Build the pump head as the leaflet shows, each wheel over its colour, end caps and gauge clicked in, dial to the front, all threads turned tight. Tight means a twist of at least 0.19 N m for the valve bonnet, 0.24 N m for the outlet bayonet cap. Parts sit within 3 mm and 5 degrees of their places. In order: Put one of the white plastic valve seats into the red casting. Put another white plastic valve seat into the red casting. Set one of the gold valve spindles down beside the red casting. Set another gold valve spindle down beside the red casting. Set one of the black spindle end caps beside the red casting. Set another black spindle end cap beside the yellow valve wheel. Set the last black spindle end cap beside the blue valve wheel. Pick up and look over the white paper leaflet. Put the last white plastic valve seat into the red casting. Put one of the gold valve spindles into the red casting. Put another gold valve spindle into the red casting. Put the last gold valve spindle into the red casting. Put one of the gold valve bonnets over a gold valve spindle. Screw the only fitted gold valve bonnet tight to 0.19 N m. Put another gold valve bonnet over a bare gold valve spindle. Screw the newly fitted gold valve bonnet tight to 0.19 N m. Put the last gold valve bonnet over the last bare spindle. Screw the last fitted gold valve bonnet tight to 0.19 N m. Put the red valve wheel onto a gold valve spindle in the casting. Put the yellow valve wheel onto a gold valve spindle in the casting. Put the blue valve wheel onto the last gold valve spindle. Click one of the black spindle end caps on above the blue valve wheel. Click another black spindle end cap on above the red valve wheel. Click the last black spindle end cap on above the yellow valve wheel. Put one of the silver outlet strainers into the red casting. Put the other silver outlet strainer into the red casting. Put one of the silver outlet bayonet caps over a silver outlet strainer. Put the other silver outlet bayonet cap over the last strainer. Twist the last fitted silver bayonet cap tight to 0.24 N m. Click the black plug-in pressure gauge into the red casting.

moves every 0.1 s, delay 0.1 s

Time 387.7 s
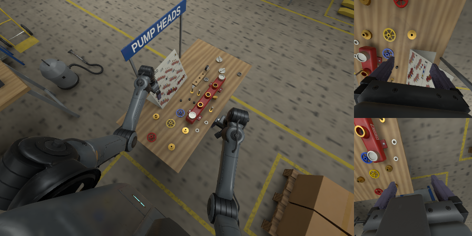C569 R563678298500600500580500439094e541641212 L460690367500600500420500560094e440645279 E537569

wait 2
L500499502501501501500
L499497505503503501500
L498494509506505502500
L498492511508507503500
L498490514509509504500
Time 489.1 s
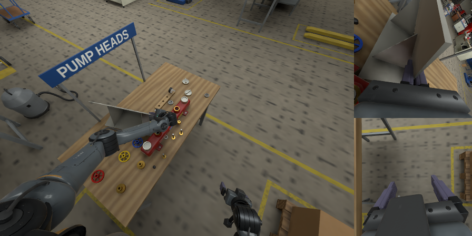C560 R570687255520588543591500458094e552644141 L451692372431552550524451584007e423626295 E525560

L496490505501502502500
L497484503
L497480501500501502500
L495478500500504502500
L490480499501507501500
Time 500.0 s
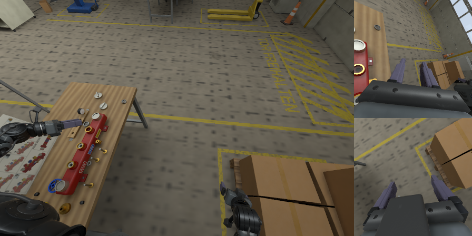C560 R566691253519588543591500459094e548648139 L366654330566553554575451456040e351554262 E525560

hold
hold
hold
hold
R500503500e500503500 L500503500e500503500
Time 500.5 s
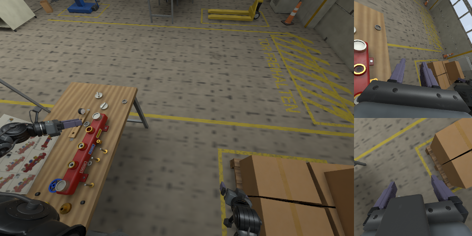C559 R569687255520588543591500458094e551644141 L369650333566553553575451456040e354549265 E525560

R500509500e500509500 L500509500e500509500
R500515500e500516500 L500515500e500515500
R500520500e500520500 L500520500e500520500
R500524500e500521500 L500525500e500524501
R500526500e500520500 L500526500e499525501
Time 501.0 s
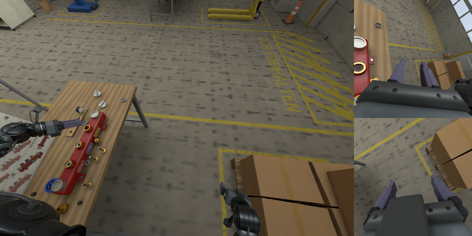C560 R572691253520588543591500459094e554647139 L371654330566553554575451456040e356554262 E525560

R500523500e501519500 L500523500e500522500
R500520500e501519500 L500520500e500519500
R500518500e500520500 L500518500e500518500
R500518500e499520500 L500518500e500519500
R500519500e500520500 L500519500e500519500
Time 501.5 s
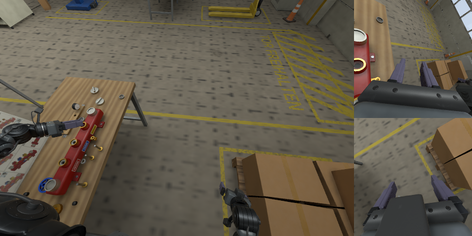C559 R571696257520588543591500458094e553650143 L372658336566553553575451455040e356558268 E525560

R500520500e500520500 L500520500e500520500
R500520500e500520500 L500520500e500520500
R500519500e500520500 L500519500e500519500
R500519500e500520500 L500519500e500519500
R500520500e500520500 L500520500e500520500
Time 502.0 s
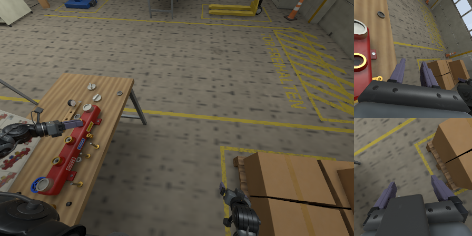C559 R569690253520588543590500457094e550645139 L371653334567553553574451455040e354552266 E525560

R500520500e500520500 L500520500e500520500
R500518500e500520500 L500518500e500518499
R500513500e499520500 L500513500e501514499
R500508500e499514500 L500508500e501509499
hold
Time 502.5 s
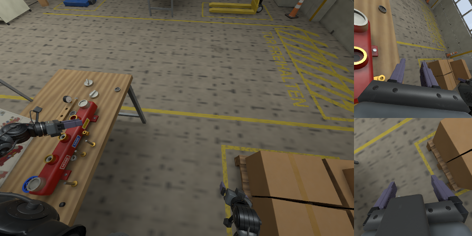C560 R569688255520588543591500458094e551645141 L369651332566553554575451456040e354550264 E525560

hold
hold
hold
hold
E506499
E527496
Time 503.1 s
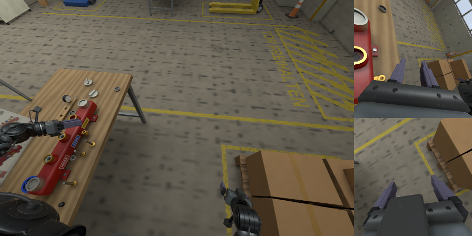C560 R570688252520588543591500458094e552644138 L371650330566553554575451456040e355550261 E525560

R500500500 E559491
E593485
E618481
E629479
E624480
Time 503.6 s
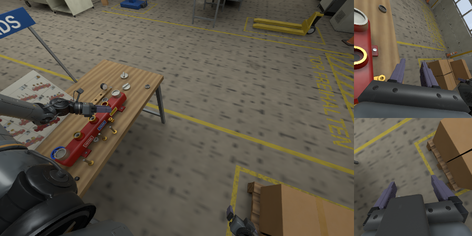C557 R572687233531588536576500435094e523644129 L402650363578553533560451437040e368550302 E549556

E603484
E570489
hold
hold
hold
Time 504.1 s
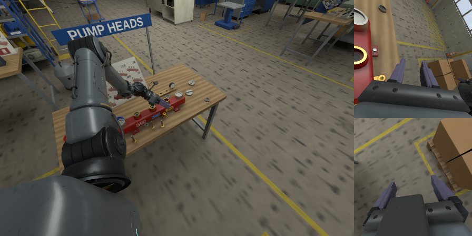C551 R560684197545588514529500404094e463641135 L486647398584553486517451415040e424547364 E574552

hold
hold
hold
L498500500500500501500
L492498497501499507500
L484498492503497514500
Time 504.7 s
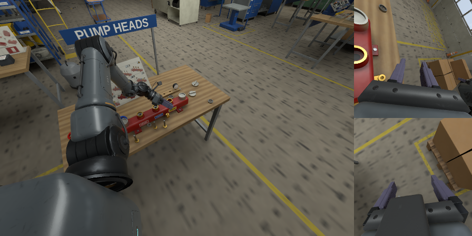C551 R558684195546588512526500403094e459641136 L489647398581556484517452414040e429543366 E575552

L473508486504496523500
L464521481504496529500
L461529479504495532500
L460532479504495533500
L460533480503495533500
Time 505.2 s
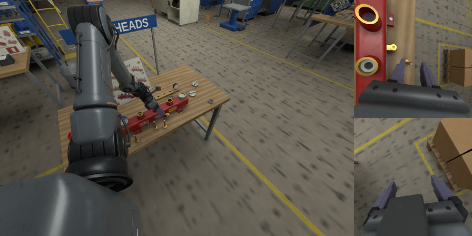C551 R559684195546588512526500403094e459641136 L471658388542591496544476414040e442524360 E575552

L462532481502495532500
L469528485501496527500
L478522490501497521500
L489512495501498512500
hold
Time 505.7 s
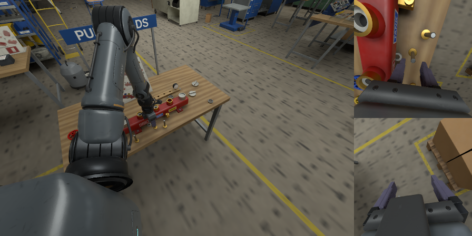C551 R559684195546588512526500403094e459641136 L456671381500600500555500416040e454527363 E575552

hold
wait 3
L500500500500500500460
hold
hold
hold
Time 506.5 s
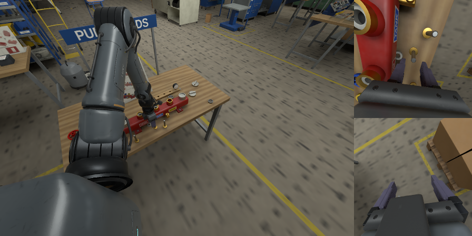C551 R558684195546588512526500403094e459641136 L456671381500600500555501416040e455527363 E575552

hold
hold
hold
hold
L499504502
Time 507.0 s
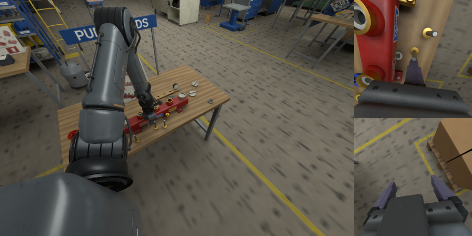C551 R558684195546588512526500403094e459641136 L456671381500600500555501416000e455527363 E575552

L497511505
L495516506
L494519508e497520509
L494521509e496521509
L494520508e494522508
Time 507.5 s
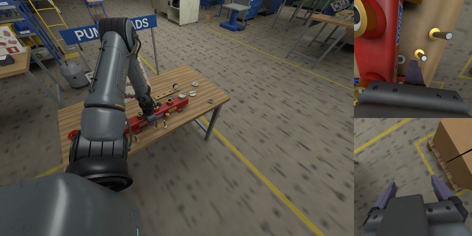C551 R559684195546588512526500403094e459641136 L454680385500600500555500416000e452536367 E575552

L495516507
L496512506
L498508504
L499506502
L500504499
